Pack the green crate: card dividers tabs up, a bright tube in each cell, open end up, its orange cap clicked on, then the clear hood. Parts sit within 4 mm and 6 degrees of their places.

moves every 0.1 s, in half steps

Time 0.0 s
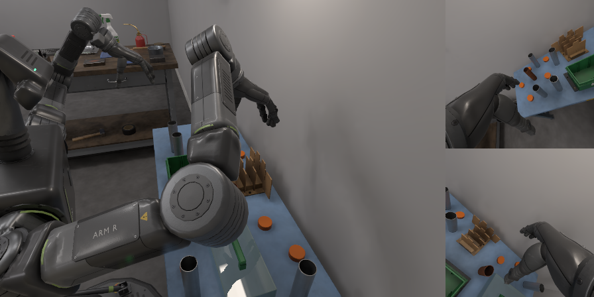C535 R522579394500600500590500544096t515488623i521606624m504606625r487607622l472604602e501563311 L430582473500600500410500456096t515512623i521394624m504394625r487393622l472396602e352583487

R499498497 L499498497
B499504497
B497514490
B494528480
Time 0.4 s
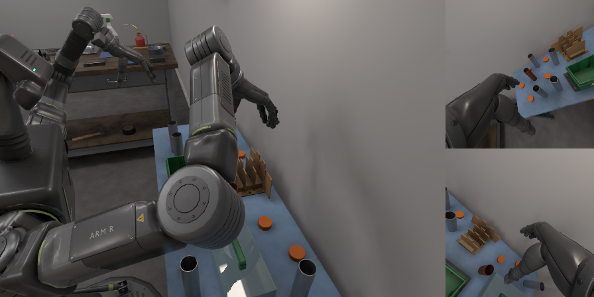C535 R521579393499600500591501542096t515488623i521606624m504606625r487607622l472604602e499563312 L431581474499600500409499458096t515512623i521394624m504394625r487393622l472396602e352583489

B492541471
B490549465
B489554462
B490552463
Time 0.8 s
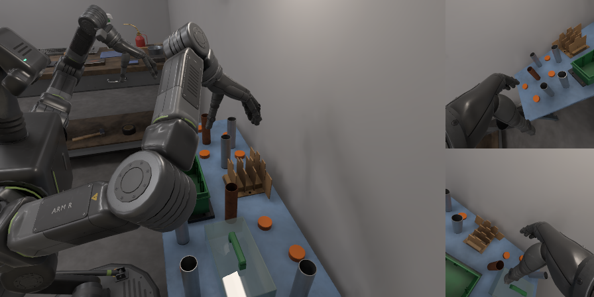C535 R512579398500600500594500534096t515488623i521606624m504606625r487607622l472604602e482563317 L429582487500600500406500467096t515512623i521394624m504394625r487393622l472396602e353583508

B491546467
L504496491 B493537473
B495525482
B498511492
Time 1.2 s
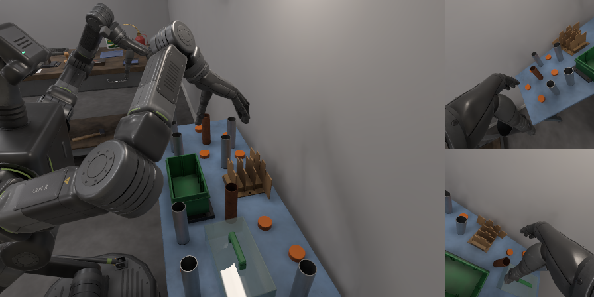C535 R505579402500600499597500525096t515488623i521606624m504606625r487607622l472604602e469563323 L430582497500600500403500475096t515512623i521394624m504394625r487393622l472396602e357582524

hold
hold
hold
hold
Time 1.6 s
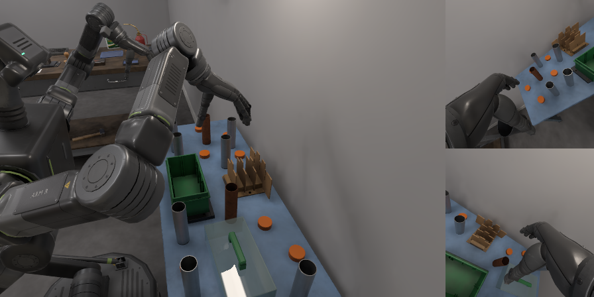C535 R506579400499600500597501525096t515488623i521606624m504606625r487607622l472604602e469563323 L431582495500600500403500475096t515512623i521394624m504394625r487393622l472396602e357582524

hold
hold
hold
hold
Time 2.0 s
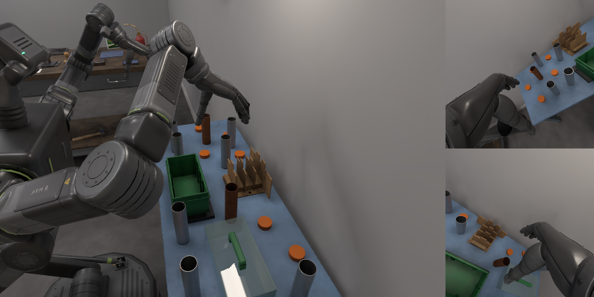C535 R506579401500600500597500525096t515488623i521606624m504606625r487607622l472604602e469563324 L430582496500600500403500475096t515512623i521394624m504394625r487393622l472396602e357583525

hold
hold
hold
Rr500499500
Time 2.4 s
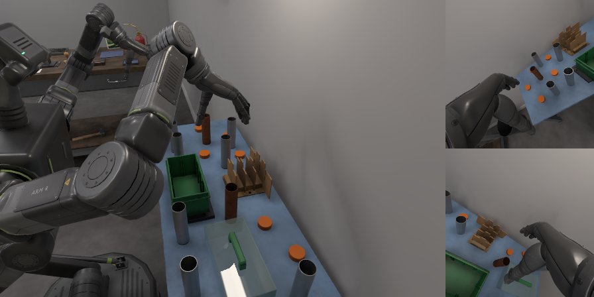C535 R506579401500600500597500525096t515488623i521606624m504606625r487607622l472604602e469563323 L430582496500600500403500475096t515512623i521394624m504394625r487393622l472396602e357583525

Ri501500500m501500500r500482501l500495503
Ri502500500r501452490l503467506
Ri502500500m502500500r502439461l507440489
Rr502459450l507445459
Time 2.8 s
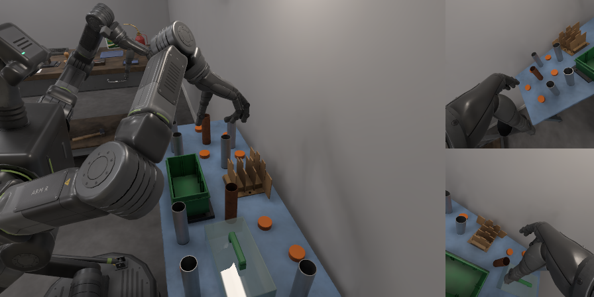C535 R506579401500600500597500525096t515488623i523605624m506606625r489545595l477552600e469563323 L430582496500600500403500475096t515512623i521394624m504394625r487393622l472396602e357583525

Rr501485464l502474455
Rr501498482l501496472
Rl500501491
Rr500501496l501500496
